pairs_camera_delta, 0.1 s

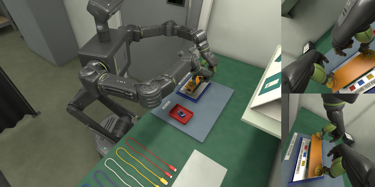R 331 -63 1000, 5 69 72, 92 -31 24, 21, tips 13 24 124, 16 78 125, 6 44 74, -10 41 66, -21 39 59. L 401 -123 1051, 4 69 72, -73 -47 50, 22, tips 16 -25 123, 15 -79 126, 6 -44 74, -10 -40 66, -22 -39 60. Base. Camera 804, -4 -70 -72

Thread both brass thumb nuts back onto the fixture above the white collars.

R: position x=-23 y=+2 z=+0 rotation rx=-0.2 ry=-0.1 rz=+0.1 grip=+8 thumb thumb_x=-2 thumb_y=-9 thumb_z=+1 index index_x=+0 index_y=+1 index_z=+1 middle middle_x=+0 middle_y=+0 middle_z=+0 ring ring_x=+0 ring_y=+0 ring_z=+0 little little_x=+0 little_y=+0 little_z=+0 | L: position x=-12 y=-14 z=+14 rotation rx=-0.1 ry=-0.2 rz=-0.1 grip=+7 thumb thumb_x=+5 thumb_y=+8 thumb_z=+1 index index_x=+0 index_y=+0 index_z=+0 middle middle_x=+1 middle_y=+1 middle_z=+0 ring ring_x=+0 ring_y=+0 ring_z=+0 little little_x=+0 little_y=+0 little_z=+0 | base forward=+0 left=+0 turn_left=+0.0
